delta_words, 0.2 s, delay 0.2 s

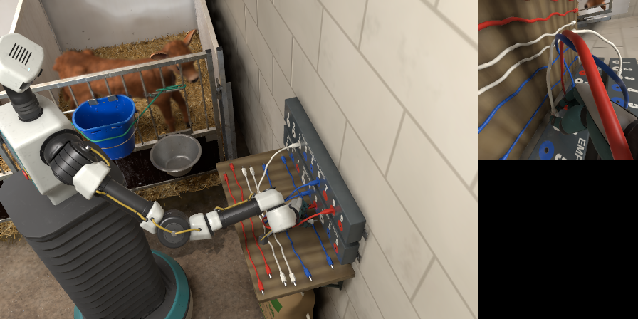R 163 1269 858, 69 72 5, -25 18 95, 2, tips 18 35 124, 15 59 126, 7 45 62, -10 43 56, -22 42 51. Base. Camera 1350, -4 74 67, 100 5 0

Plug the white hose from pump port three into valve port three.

R right 18 up 1 away 6 tipnear 4 ccw 2 tipright 1 close 2t499516494i503480492m500500500r500500500l500500500 B500500500
